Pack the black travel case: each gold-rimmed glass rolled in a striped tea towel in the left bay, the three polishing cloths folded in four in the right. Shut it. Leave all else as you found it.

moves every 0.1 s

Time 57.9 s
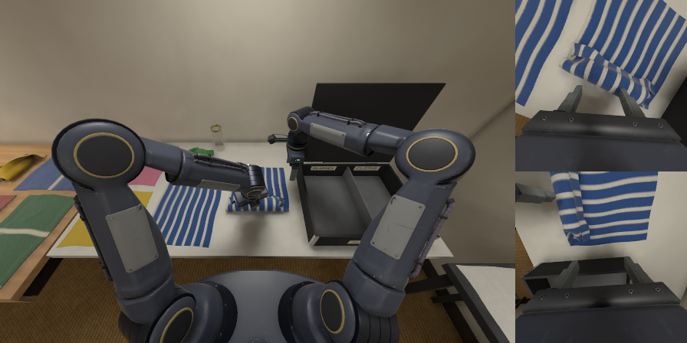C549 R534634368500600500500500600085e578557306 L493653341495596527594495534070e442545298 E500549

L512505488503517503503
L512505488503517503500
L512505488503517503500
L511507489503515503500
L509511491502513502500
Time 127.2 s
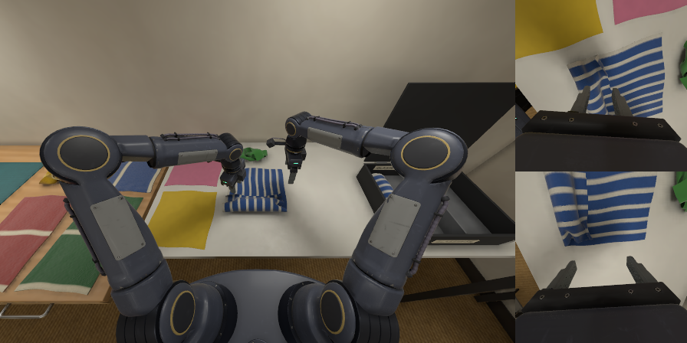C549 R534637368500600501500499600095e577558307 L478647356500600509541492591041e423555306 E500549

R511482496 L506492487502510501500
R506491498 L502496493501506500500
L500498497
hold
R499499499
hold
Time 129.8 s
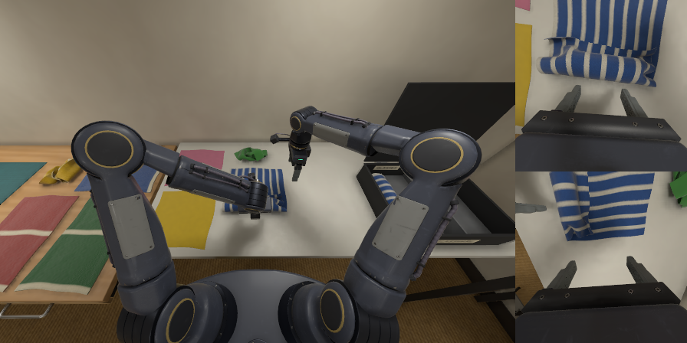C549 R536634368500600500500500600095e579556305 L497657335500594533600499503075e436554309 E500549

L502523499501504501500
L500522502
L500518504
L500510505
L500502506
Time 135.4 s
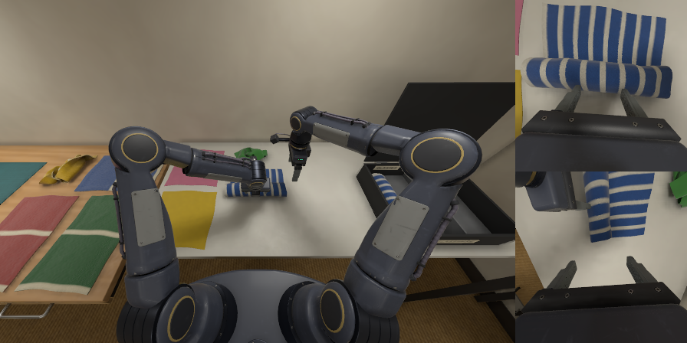C549 R536634368500600500500500600095e579556304 L498662362500594534600500500075e436564319 E500549

L500496514
L500496514
L499497515
L499497516
L499497516
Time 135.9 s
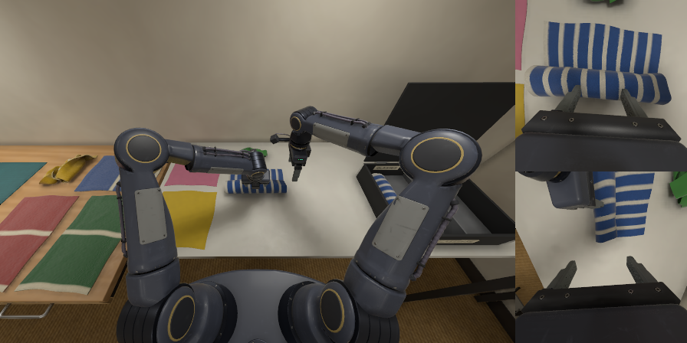C549 R536634368500600500500500600095e579556304 L498661370500594534600500500075e436566321 E500549

L500497516e499509506
L499498516e499509507
L499498514e500508506
L499498513
L499499513
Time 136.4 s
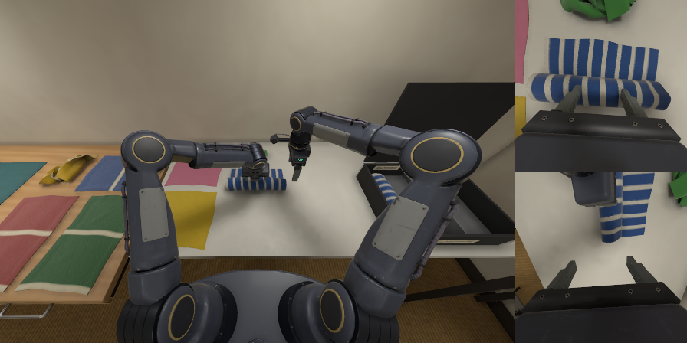C549 R536634368500600500500500600095e579556305 L498659379500594534600500500075e436570323 E500549

L500500512
L500500510
L500501509
L500501508
L499501506
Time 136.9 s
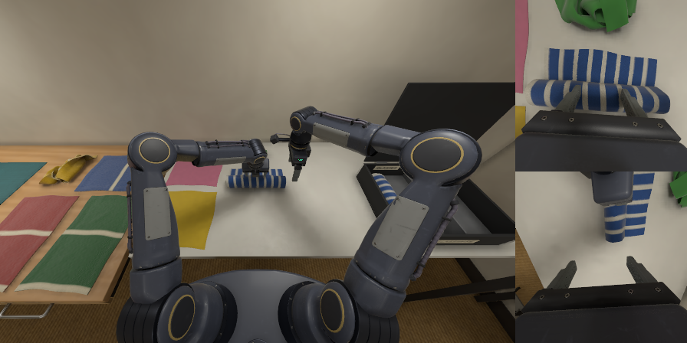C549 R536634368500600500500500600095e579556304 L498659384500594534600500500075e437572325 E500549

L499501503
hold
L500500499
hold
hold
L500497498
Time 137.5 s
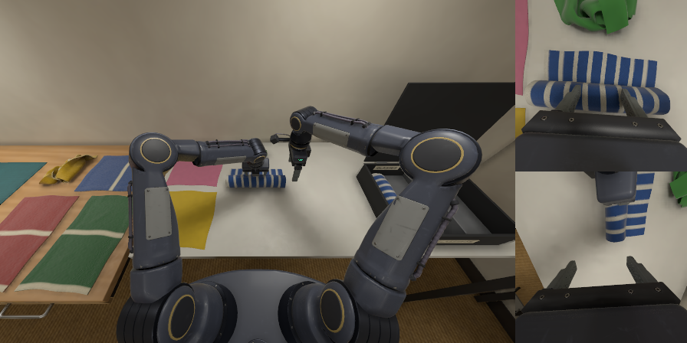C549 R536634368500600500500500600095e579556304 L498659385500594534600500500075e438573325 E500549

L500494497
L500490494
L500487488
L500489476
L500495465
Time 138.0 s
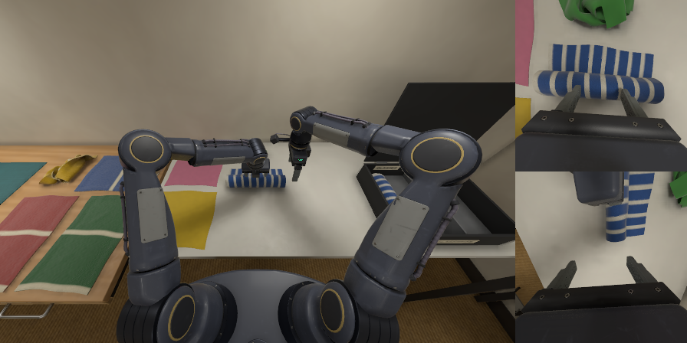C549 R536634368500600500500500600095e579556304 L498655377500594534600500500075e436568322 E500549

L499503462e494489490
L499511467
L500519480
L500523493
L500522501
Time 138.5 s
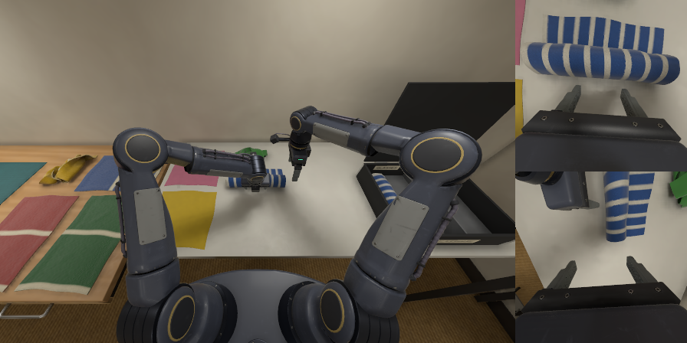C549 R536634368500600500500500600095e579556304 L498663367500594534600500500075e436566320 E500549

L500517504
L500508505
L500501505
L499497507
L499495507
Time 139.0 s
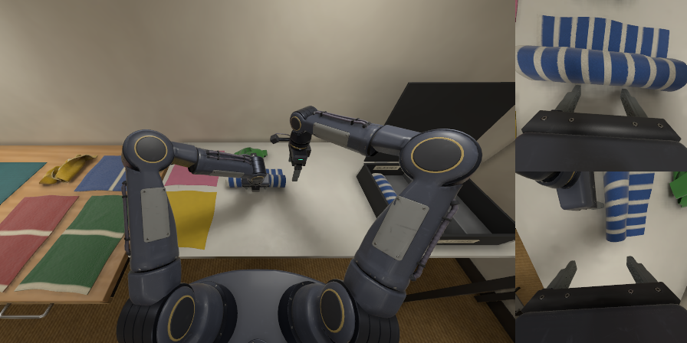C549 R536634368500600500500500600095e579556304 L498666370500594534600500500075e437569323 E500549

L500494507
L500493508
L499494509
L499494509
L500494511
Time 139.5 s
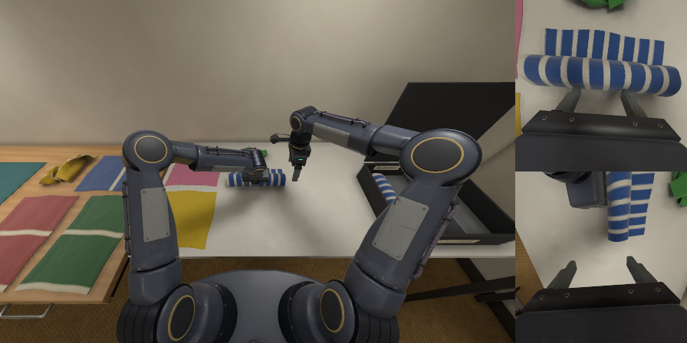C549 R536634368500600500500500600095e579556304 L498663375500594534600500500075e437570323 E500549

L500495513
L500496514e499508506
L499496514
L499496516
L500497516
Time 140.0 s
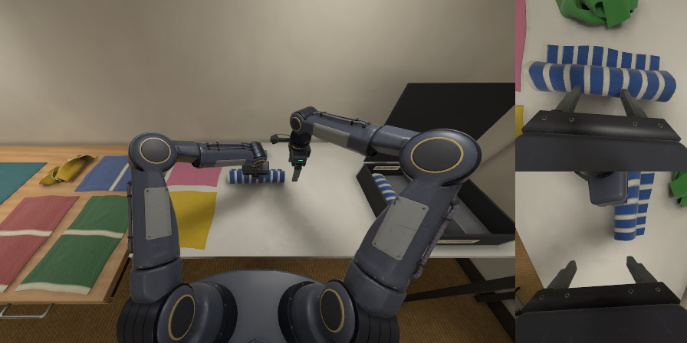C549 R536634368500600500500500600095e579557305 L498661383500594534600500500075e437573325 E500549

L500497517
L499497517
L500498517
L500498515
L499498515
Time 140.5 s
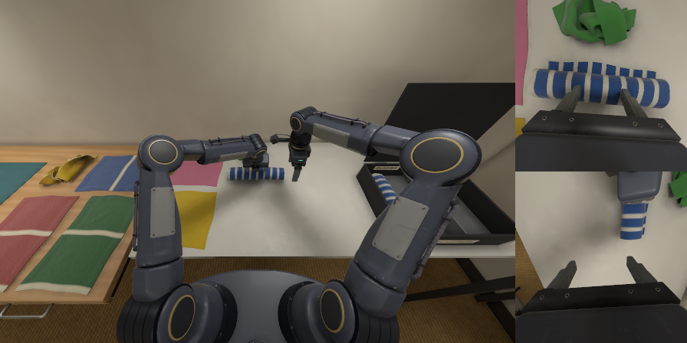C549 R536634368500600500500500600095e579557305 L498660392500594534600500500075e439576328 E500549

L499500514
L500500513
L500501512
L499502511
L499502510
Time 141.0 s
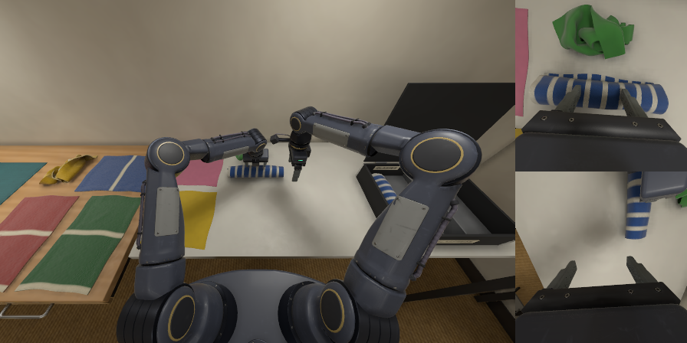C549 R536634368500600500500500600095e579556305 L498659400500594534600500500075e442580330 E500549

L500502508
L500502506
L500501503
hold
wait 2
L500498499
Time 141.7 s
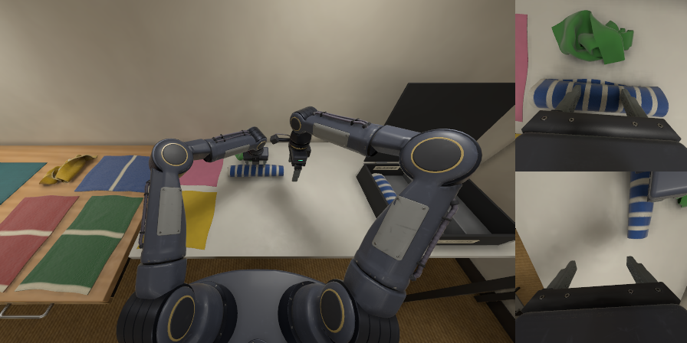C549 R536634368500600500500500600095e579556304 L498660402500594534600500500075e443582331 E500549

L500495498e498502500
L500490494
L499487488
L500486476
L500490467
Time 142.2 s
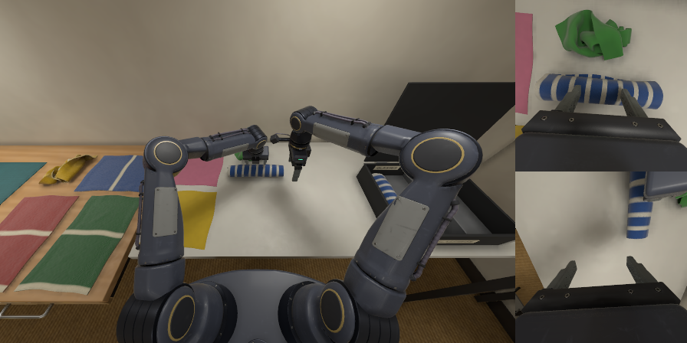C549 R536634367500600500500500600095e579556304 L498655397500594534600500500075e441577328 E500549

L499497464
L499505468
L500514481e496501500
L500521493
L499521502
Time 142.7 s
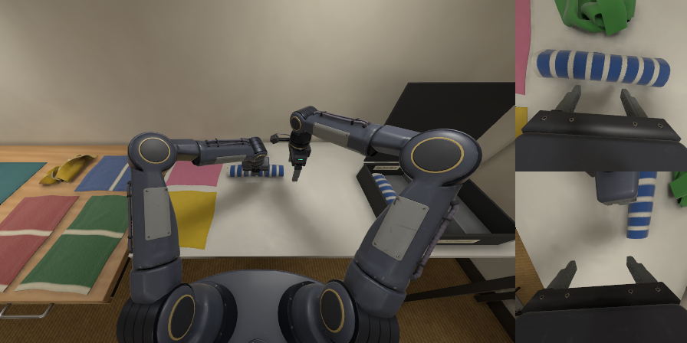C549 R536634368500600500500500600095e579556305 L498658385500594534600500500075e437573325 E500549

L500516504
L500508505
L500501505
L500497507
L500496509
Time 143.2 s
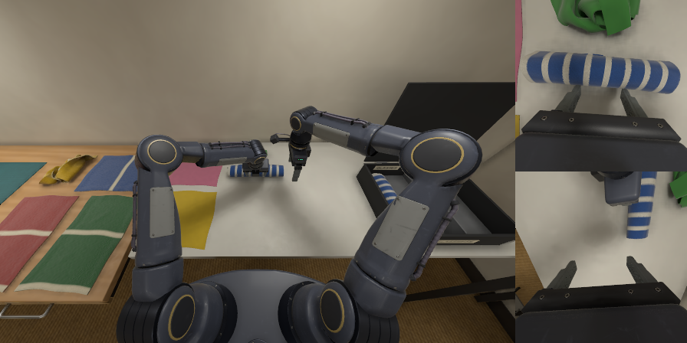C549 R536634368500600500500500600095e579556304 L498663388500594534600500500075e439576327 E500549

L500495510
L500496510
L499496511
L499496513
L499497514
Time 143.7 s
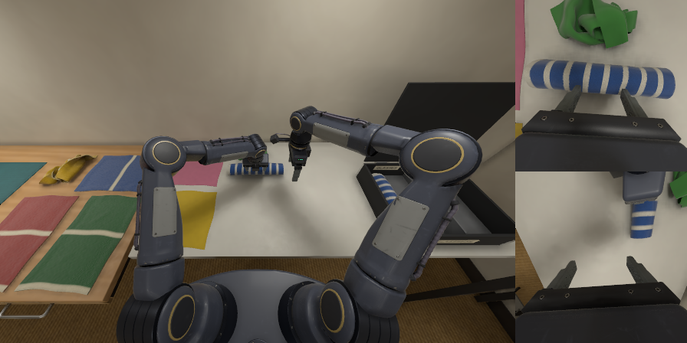C549 R536634368500600500500500600095e579556304 L498662394500594534600500500075e440578329 E500549

L500498514
L500499515
L499499515
L499499515
L499499515
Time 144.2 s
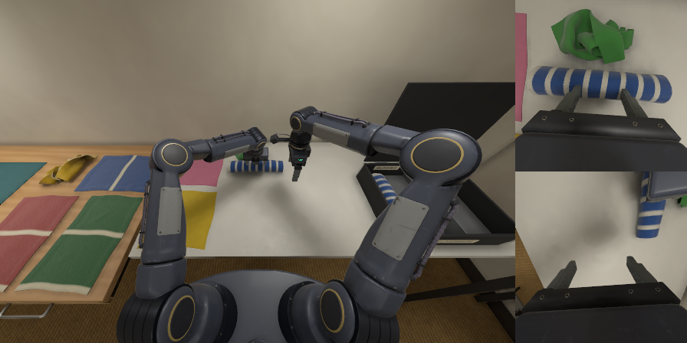C549 R536634368500600500500500600095e579556305 L498660403500594534600500500075e443582331 E500549

L499500513
L499501510
L499501509
L499502508
hold
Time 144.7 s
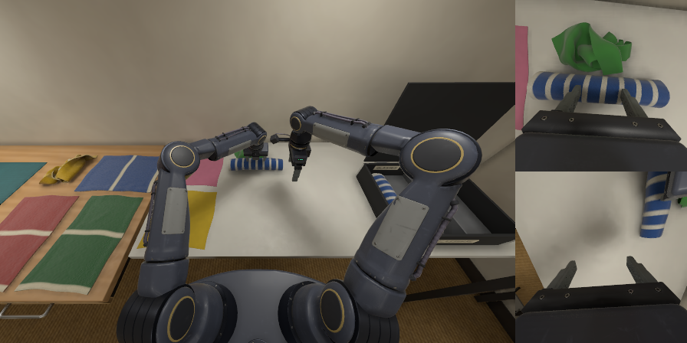C549 R536634368500600500500500600095e579556305 L498659409500594534600500500075e446586333 E500549

hold
hold
L499501499
L499499499e498504502
L499495499
L497491499
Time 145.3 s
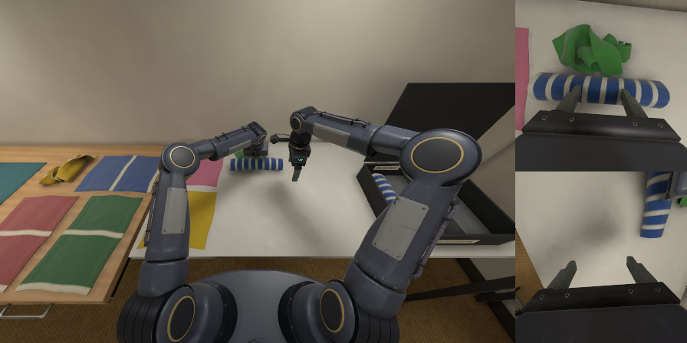C549 R536634368500600500500500600095e579556304 L498659409500594534600500500075e446586333 E500549

L494484496
L490478493
L484476490500498499500
L479477487499496499494
L471481481497492498500
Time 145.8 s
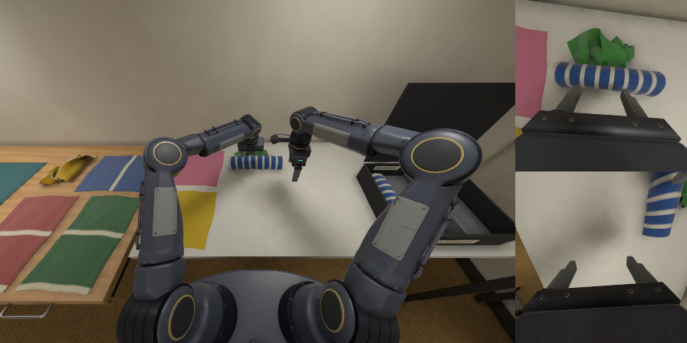C549 R536634367500600500500500600095e579556304 L493649406500594534600500502075e439579329 E500549

L465485476495489498489
L461488473495487497500e469485483
L460489472495486497494
L460489471495486497500
L461488472494486497495
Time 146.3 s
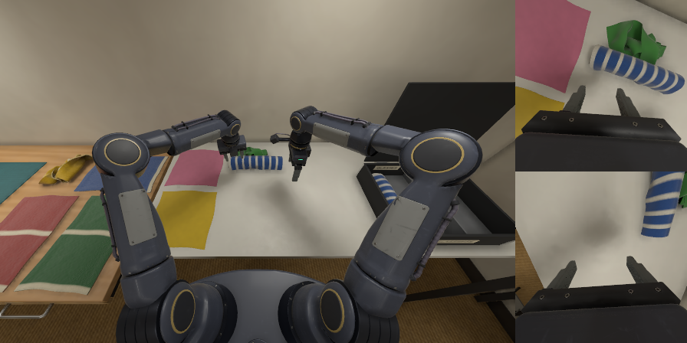C549 R536634368500600500500500600095e579556304 L471641392498597526597495526058e424568318 E500549

L461488472494487497500
L460488471494486497495
L460488471495486497500e477487474
L461489472495486497495
L461489472494486497500
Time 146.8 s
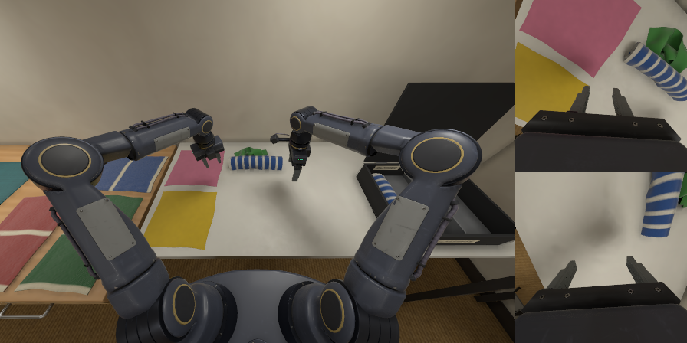C549 R536634368500600500500500600095e579556304 L451635378498599516587494550043e411560303 E500549

L463489473494487497497
L471491478496490498500
L479493484497492498500
L489496491
hold
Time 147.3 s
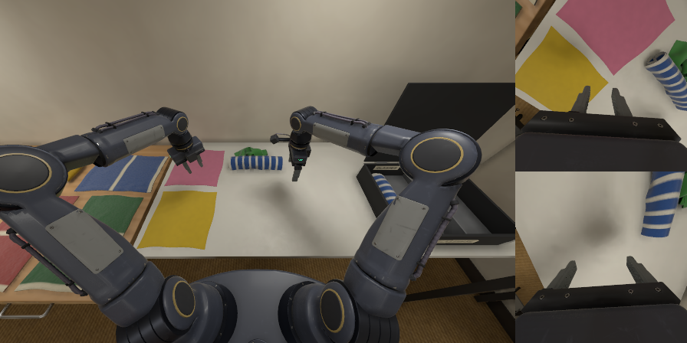C549 R536634368500600500500500600095e579557305 L437631369500600509577494564040e407555293 E500549

hold
hold
R496502504
R491505510501500500497
R484511519503500500500
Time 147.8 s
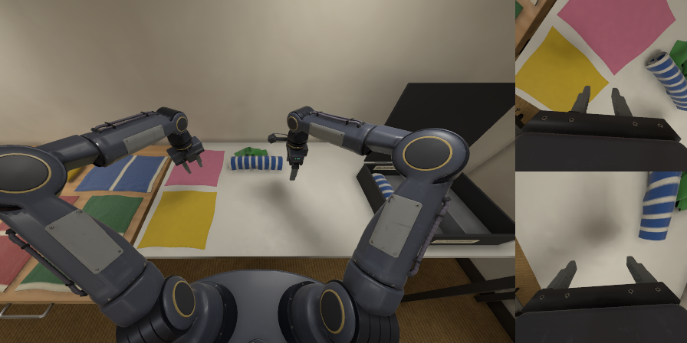C549 R533635371500600501500499600095e578558307 L437632368500600509577494564040e407555293 E500549

R477515527505500500500
R473517532505500500500 L500499499
R472517534506500500496
R470518536506500500500
R470518536506500500500
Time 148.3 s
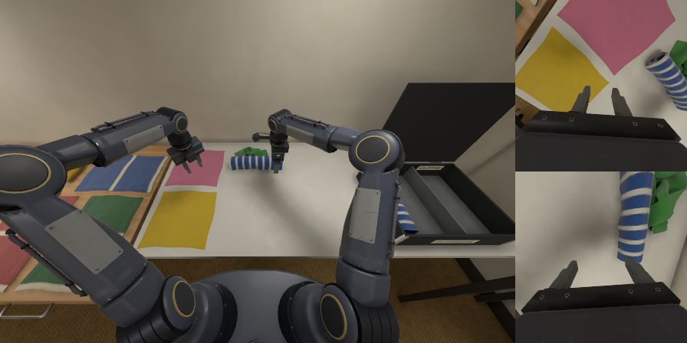C549 R520644387500600509500491600090e566568320 L437631368500600509577494564040e407555293 E500549

R470518535506500500500
R471518535506500500496
R472518534506500500500
R474516531506500500500
R481511523
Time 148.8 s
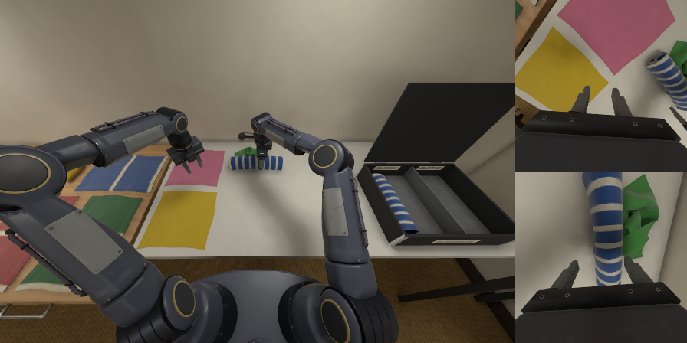C549 R504654406501598519500481598086e548582330 L437631368500600509577494564040e407555292 E500549

R488507515503500501500
R495503507
hold
hold
R501499499
R501500499501500500497
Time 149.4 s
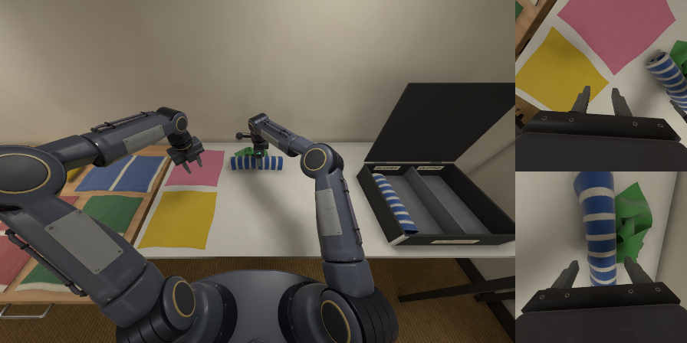C549 R501656410500598520500480598086e544587332 L437631368500600509577494564040e407555292 E500549

R500503500
R499507501500500500500
R497513502
R497518502
R498518502
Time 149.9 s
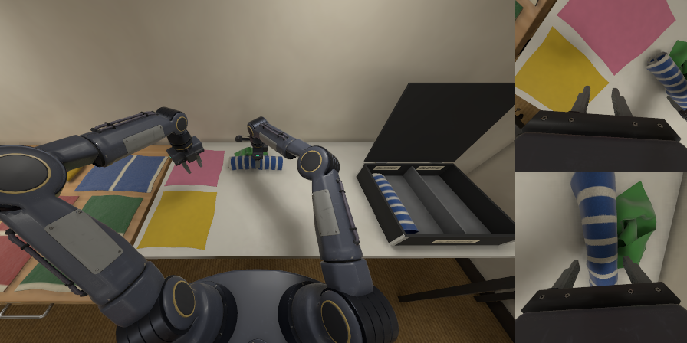C549 R500661411500598521500479598083e542590333 L437631368500600509577494564040e407555292 E500549

R500516503
R501515502500500500497
R501514502
R501511502
R500508501
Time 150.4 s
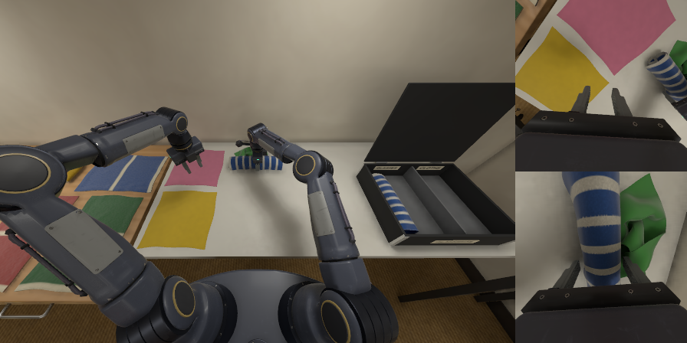C549 R500669412500598520500480598081e540596335 L437631368500600509577494564040e407555292 E500549

hold
R501500499
hold
hold
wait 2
R500499500500500500496
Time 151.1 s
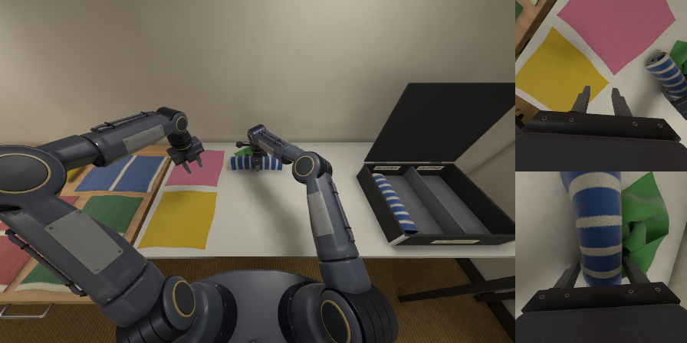C549 R500670413500598521500479598080e540597335 L437631368500600509577494564040e407555292 E500549

hold
R500499501
R501499501500500500496
hold
R501499499501500500496
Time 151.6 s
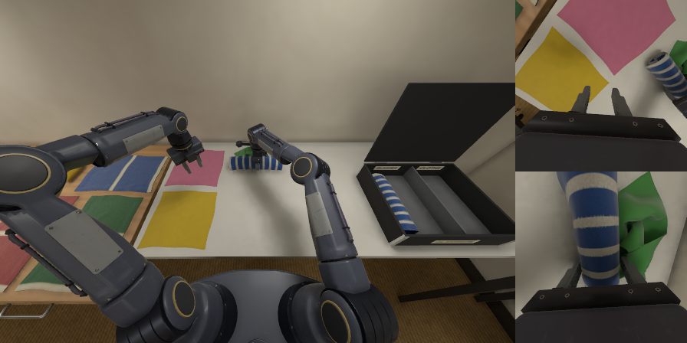C549 R500670414500598520500480598068e539598335 L437631368500600509577494564040e407555292 E500549

hold
R501499499500500500497
hold
hold
hold
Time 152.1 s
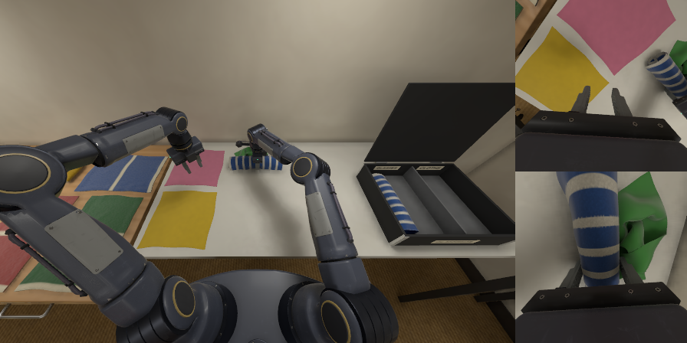C549 R500670414500598521500479598065e539598335 L437631368500600509577494564040e407555292 E500549

R501499499500500500496
hold
R500499498500500500496
hold
R501499499500500500496
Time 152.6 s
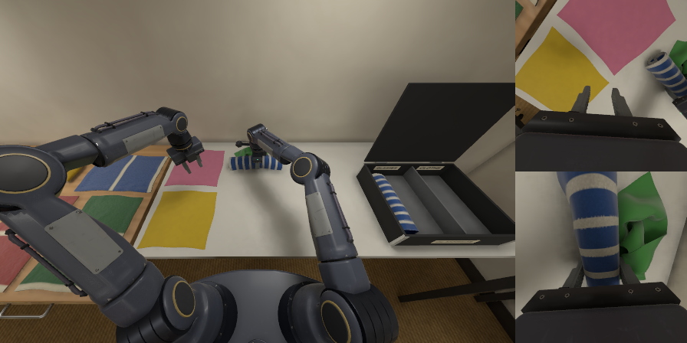C549 R500670414500598520500480598058e539598335 L437631368500600509577494564040e407555292 E500549

hold
R501499499501500501496
hold
R501499499500500500500
hold
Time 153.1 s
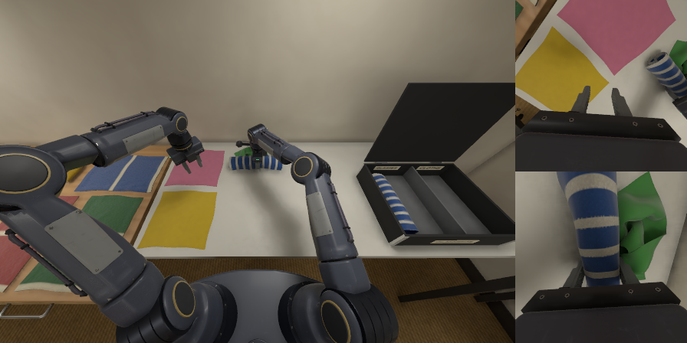C549 R500670414500598521500479598057e539598335 L437631368500600509577494564040e407555292 E500549

hold
hold
R501496498
R501493497
R501488496
R501483494
